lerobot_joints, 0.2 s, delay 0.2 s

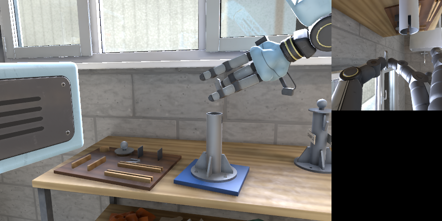R joints 5 51 -24 93 -107 -90 -56, 752 -22 274, 8 87 -49, -99 11 4, 0, tips 0 -12 175, 30 99 175, 0 10 177, -30 103 173. Torso joints 541. Camera 28 -321 340, 79 58 -18, 59 -81 -2
{"j1.pos": 4.6, "j2.pos": 51.4, "j3.pos": -24.3, "j4.pos": 93.5, "j5.pos": -107.5, "j6.pos": -89.5, "j7.pos": -56.0, "grip.pos": 0, "thumb_x.pos": 0.0, "thumb_y.pos": -12.1, "thumb_z.pos": 174.9, "index_x.pos": 30.3, "index_y.pos": 99.1, "index_z.pos": 175.1, "middle_x.pos": 0.0, "middle_y.pos": 10.1, "middle_z.pos": 177.1, "ring_x.pos": -30.3, "ring_y.pos": 102.9, "ring_z.pos": 173.4, "t1.pos": 541.3}

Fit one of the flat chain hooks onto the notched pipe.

{"j1.pos": 16.2, "j2.pos": 64.8, "j3.pos": -14.2, "j4.pos": 78.4, "j5.pos": -119.0, "j6.pos": -106.9, "j7.pos": -63.8, "grip.pos": 0, "thumb_x.pos": 0.0, "thumb_y.pos": 6.3, "thumb_z.pos": 165.8, "index_x.pos": 30.3, "index_y.pos": 98.9, "index_z.pos": 175.2, "middle_x.pos": 0.0, "middle_y.pos": -18.6, "middle_z.pos": 160.9, "ring_x.pos": -30.3, "ring_y.pos": 108.0, "ring_z.pos": 169.9, "t1.pos": 541.9}
